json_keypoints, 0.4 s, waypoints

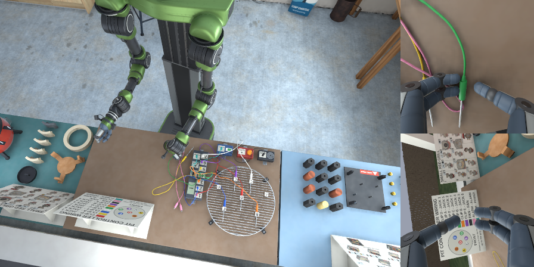R 551 -199 1112, 81 -15 -57, -58 -7 -81, 22, tips 0 -20 129, 12 20 131, -12 19 131. L 385 138 852, 2 7 -100, -28 -96 -7, 22, tips 0 20 129, 12 -20 130, -12 -19 131. Base. Camera 814 513 2389, -38 -16 -91, -39 92 0
{"right": {"points": [453.7, -180.3, 1180.3, 562.8, -197.1, 1128.9, 538.3, -200.2, 1095.0], "thumb": [0.0, -19.6, 129.2], "index": [11.5, 19.7, 130.9], "middle": [-11.5, 19.0, 131.0]}, "left": {"points": [382.1, 129.6, 971.2, 379.0, 117.8, 850.0, 390.6, 157.8, 853.0], "thumb": [0.0, 19.5, 128.8], "index": [11.5, -19.5, 130.4], "middle": [-11.5, -19.3, 130.6]}, "base": [0.0, 0.0, 0.000]}

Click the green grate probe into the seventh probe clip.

{"right": {"points": [454.0, -180.4, 1180.2, 563.1, -197.2, 1128.7, 538.5, -200.3, 1094.7], "thumb": [0.0, -19.7, 129.3], "index": [11.5, 20.7, 130.8], "middle": [-11.5, 19.1, 130.9]}, "left": {"points": [379.1, 119.4, 970.7, 375.9, 107.3, 849.5, 387.7, 147.9, 852.5], "thumb": [0.0, 20.5, 129.8], "index": [11.5, -19.9, 130.2], "middle": [-11.5, -18.6, 130.5]}, "base": [0.0, 0.1, 0.000]}
